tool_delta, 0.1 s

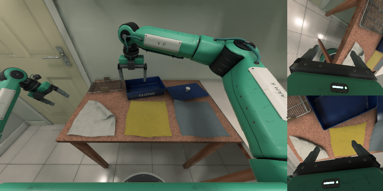R -54 289 439, 0 100 0, 100 0 0, 110. L -527 432 420, 39 91 15, 89 -41 20, 110. Base. Head 0 43. Camera 495, 0 68 73, 100 0 0

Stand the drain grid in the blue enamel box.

R500500500 L527539515500500504500 B500500500
